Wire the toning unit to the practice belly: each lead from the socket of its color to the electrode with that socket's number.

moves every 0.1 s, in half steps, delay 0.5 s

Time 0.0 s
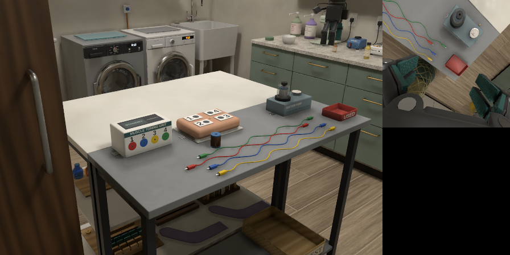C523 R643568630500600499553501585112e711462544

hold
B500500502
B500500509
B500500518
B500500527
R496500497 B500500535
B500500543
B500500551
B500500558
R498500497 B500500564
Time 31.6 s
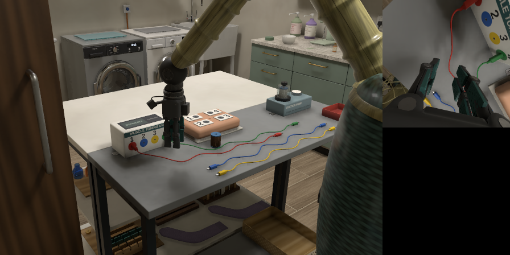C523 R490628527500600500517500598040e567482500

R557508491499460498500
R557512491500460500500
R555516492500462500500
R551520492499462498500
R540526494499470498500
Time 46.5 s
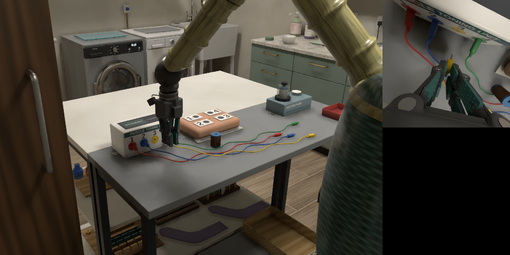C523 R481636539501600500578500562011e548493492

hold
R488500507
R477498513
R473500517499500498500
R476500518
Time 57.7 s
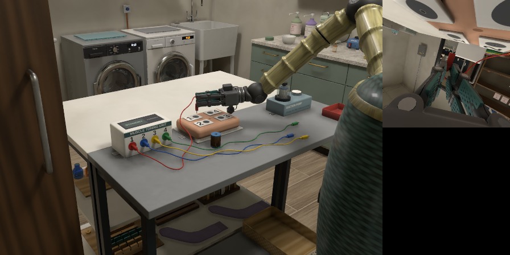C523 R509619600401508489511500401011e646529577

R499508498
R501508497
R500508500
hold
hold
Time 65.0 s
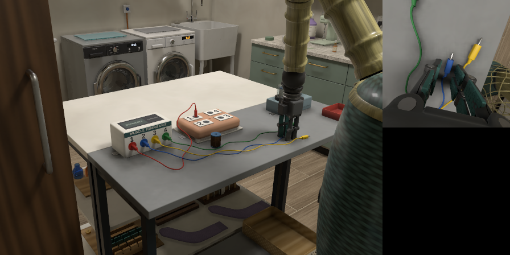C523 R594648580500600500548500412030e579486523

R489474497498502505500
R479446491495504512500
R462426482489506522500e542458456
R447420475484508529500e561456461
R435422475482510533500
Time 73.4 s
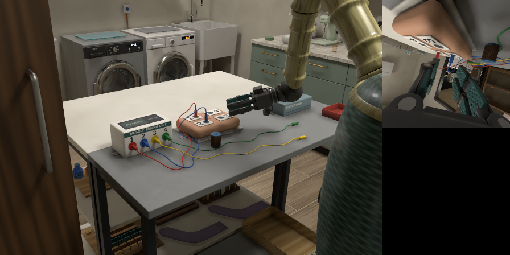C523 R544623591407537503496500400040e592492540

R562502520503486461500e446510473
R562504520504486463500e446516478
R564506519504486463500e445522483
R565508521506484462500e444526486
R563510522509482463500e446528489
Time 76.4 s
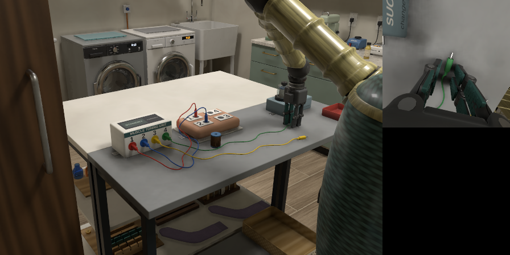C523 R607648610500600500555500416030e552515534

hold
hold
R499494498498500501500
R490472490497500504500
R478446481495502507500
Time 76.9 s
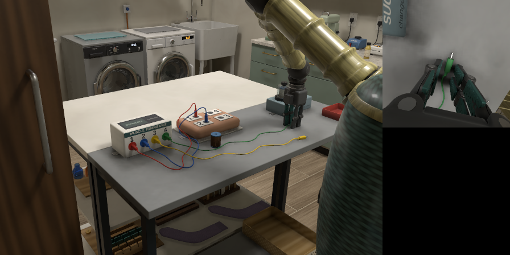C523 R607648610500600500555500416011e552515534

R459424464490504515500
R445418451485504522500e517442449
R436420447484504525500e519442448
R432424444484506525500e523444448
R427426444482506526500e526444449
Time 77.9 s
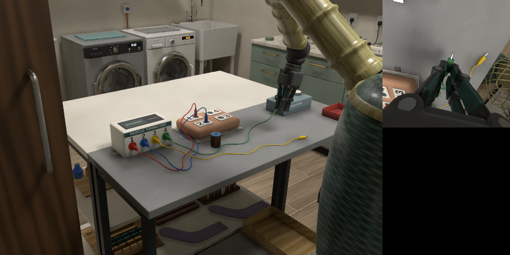C523 R588622595476596487550500414011e557495516

R417432450483504528500e532462455
R415434451486504528500e530468456
R413436452486506528500e529470458
R410436454486506528500e527474462
R407438461486506528500e524478468
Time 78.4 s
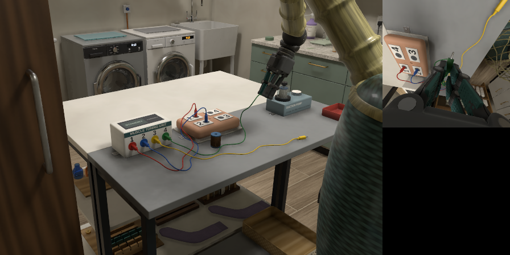C523 R567603581454586476546500411011e564484501

R403442470488506527500e521482477
R396450483488506527500e517490493
R397460501489506529500e512498516
R408488533487506530500e507512561
R427518566487506530500e506528604
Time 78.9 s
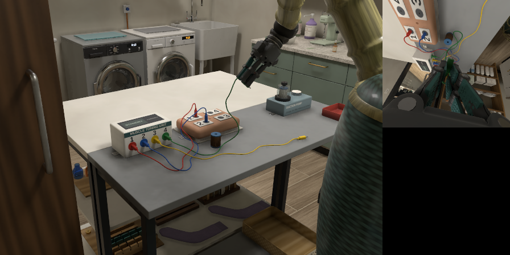C523 R544586569434569470541500409011e570476489

R456546589489506529500e511542634
R482562595491506528500e520552645
R501570591491508528500e526560648
R512574587491508528500e531570645
R518578584491508528500e535578639
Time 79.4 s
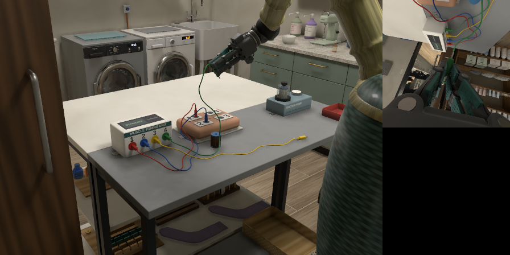C523 R519580573418547467537500407011e573478499

R522582580490506526500e538588632
R523586570490506526500e537594624
R523586561491508525500e534596609
R516574541495506519500e526582582
R510558522498504513500e517560555
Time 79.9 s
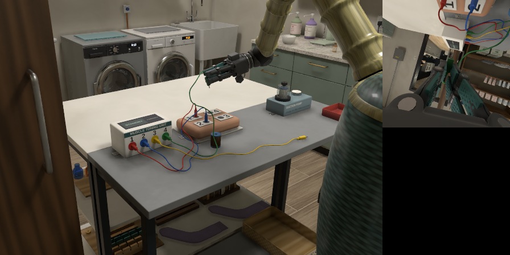C523 R519597597408522468533500405011e580495536

R504530507e506532527
R502508499499502503500
hold
hold
R498512505
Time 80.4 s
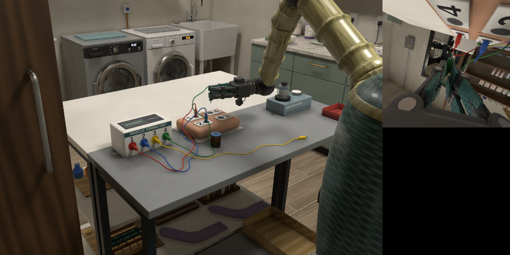C523 R524618611404501472528500404011e587517561

R497524511
R497530511
R499528507e493526513
R501522502e492522509
R499514498
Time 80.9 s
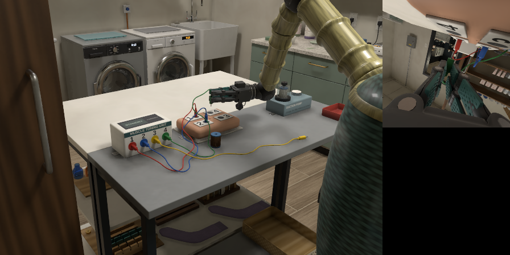C523 R524620612404500472528500404011e588519563

R499510498
R499510498
hold
hold
hold
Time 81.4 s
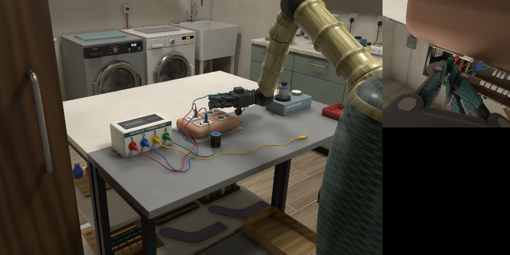C523 R523626614404500472528500404011e587525566

R501510497
R501520497
R501526497
R499526498
R499522498e490514503
Re488510500
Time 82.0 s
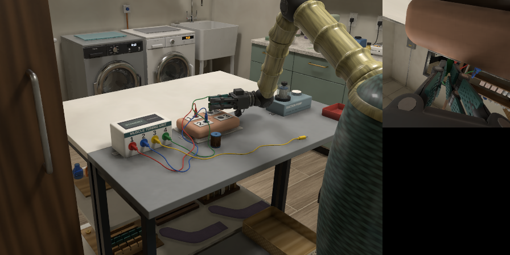C523 R523627614404499473527500404011e587526567

hold
hold
R499506498
R499496498
R501494497
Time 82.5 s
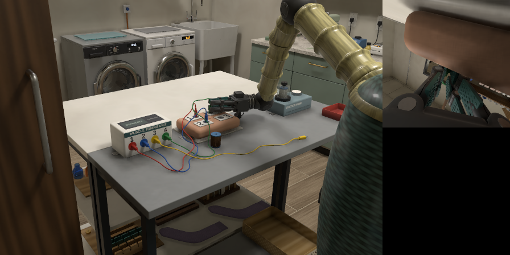C523 R523630614404497473527501404011e587529569

hold
hold
R501498497
hold
hold
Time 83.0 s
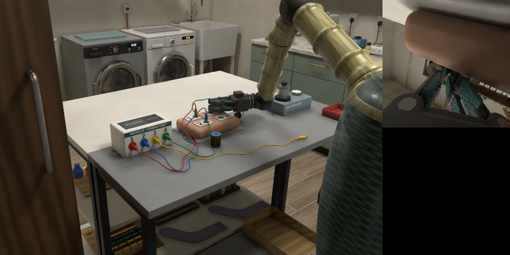C523 R523630614404499472528500404011e587527568

hold
R499498498500500500500
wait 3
R502498499500500500513
hold
hold
R499500498
R503496498
R522484499
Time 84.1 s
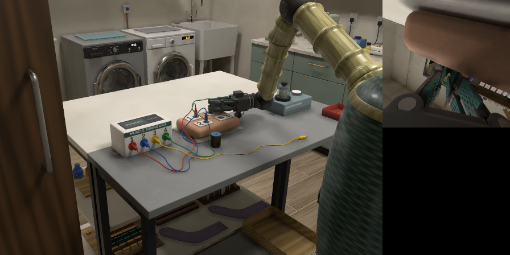C523 R523630614404500473527500404012e587527568

R543474499501498497500
R560472492504498486500e507456475
R566476483508498473516e486440455
R565480473511498466500e472436442
R565482468512496464500e467440438
R565488468513496463500e461446435
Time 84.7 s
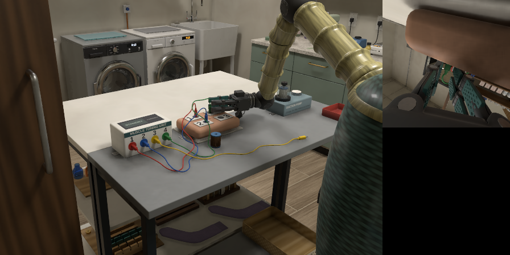C523 R527628614404500473527500404024e590524567

R562492467513496463500e456452433
R562496463512498461500e451460433
R562498463512498461500e447468434
R562498463512496461500e445476435
R562500463511496462500e442482434
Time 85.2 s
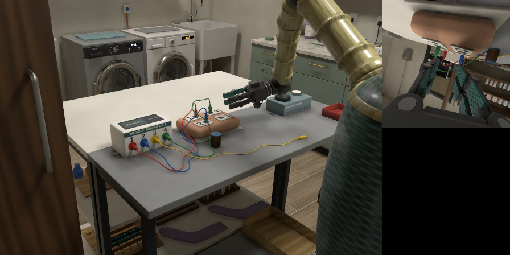C523 R546623607409530472529500404040e583509553

R562504463512496464500e440488435
R563506460513496463500e439496436
R564508462512496461500e439500436
R562510463512496461500e437506437
R562512463513496463500e434514441
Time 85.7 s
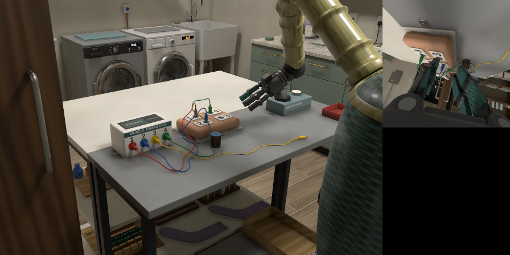C523 R561622599423559475531500405040e570500535

R563514465513498463500e433520442
R563518465515498462500e435528445
R564522466514496460500e434534448
R562524467512496461500e436542451
R559528471513498463500e436548456
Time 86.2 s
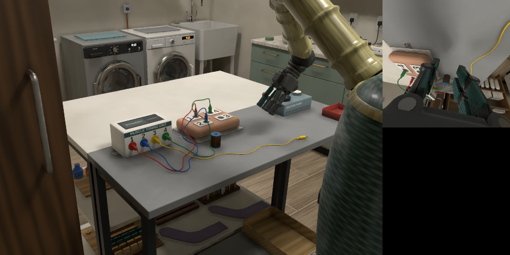C523 R578624589448583482533500406040e555501520

R553532472513498465500e440550463
R545532477512498468500e447550470
R532530484508498477500e461542480
R522522490506498485500
R511512496
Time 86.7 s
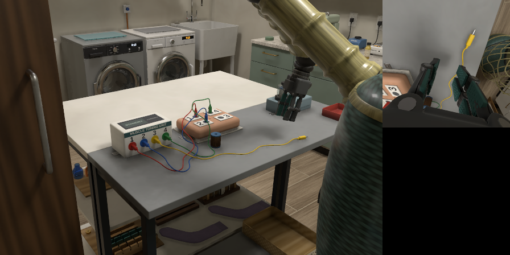C523 R596630579482598494536500407040e539509507

R503504498501500497500
hold
hold
R500516500500500500490
R502534499
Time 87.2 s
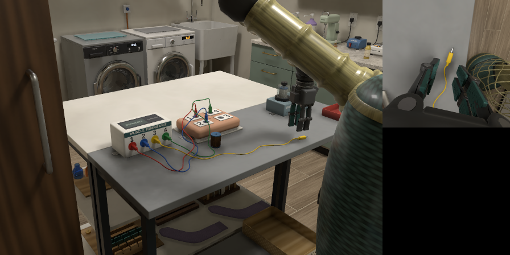C523 R604637575499600500537500407040e530517503

R503546501e495522528
R501546502500502500500e492526527
R500534500
R501520497
hold
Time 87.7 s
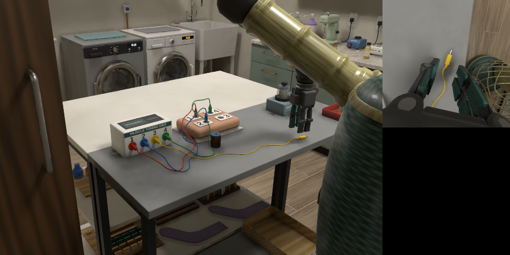C523 R604640575500600500537500407029e530519505

hold
R498498501500500500470
hold
R500500500
hold
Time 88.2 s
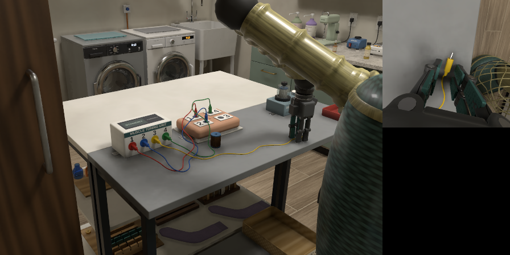C523 R605648575500600500536500407030e530523510

R499496498
R491476496499500503500
R479452491496502509500e510466474
R458430482493504520500e524444466
R439420477489508529500e537428461
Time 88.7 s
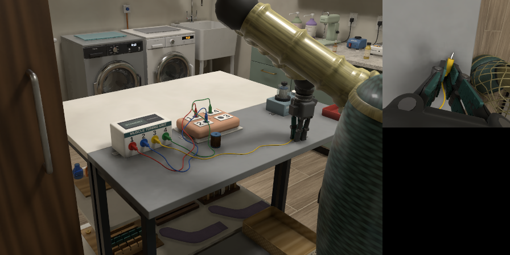C523 R605648576500600500536500407011e530523510

R426418475487508535500e543426458
R420422476487508535500e545430458
R416424476488508536500e544434459
R413426476488510536500e544440459
R411428477488510536500e542444460
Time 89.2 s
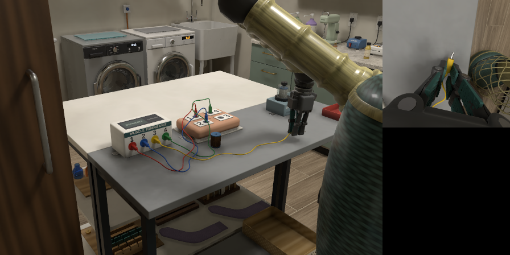C523 R598637573490599497534500406011e534512502

R409430478491510537500e540450461
R408432479491510537500e540454461
R407434481491510537500e545454466
R407434486492510539500e572438473
R406434488494510538500e574442477
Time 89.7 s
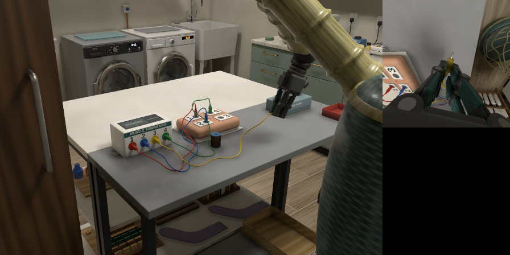C523 R576617567459591489525500403011e544496489

R405436494494512538500e552460478
R399440500496512537500e530476483
R396448515496512537500e518486499
R403460532497514536500e513496523
R429492558498514538500e510506570
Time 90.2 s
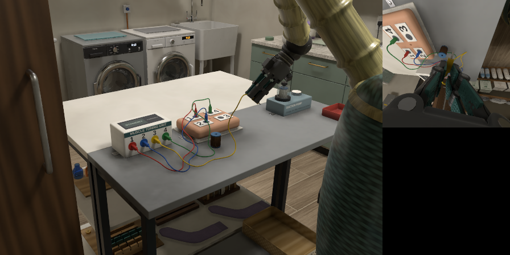C523 R551599563432572489516500401011e558482480

R458524581498516538500e508520617
R491554590500516537500e513534646
R518570584501518534500e519546657
R535580574503520533500e523556659
R538584564504520532500e525568654
